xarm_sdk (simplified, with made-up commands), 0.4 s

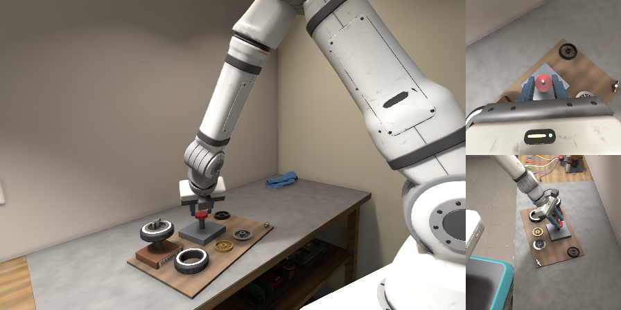R 552 195 82, 61 -13 -78, -21 -98 0, 35. Camera -98 412 362, 88 -44 -18, -45 -89 -4
arm.set_servo_cartesian([552.3, 194.8, 81.7, -179.7, -38.4, -12.6])
arm.set_gripper_position(270)

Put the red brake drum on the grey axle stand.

arm.set_servo_cartesian([552.4, 194.9, 73.5, -179.7, -38.5, -12.6])
arm.set_gripper_position(245)
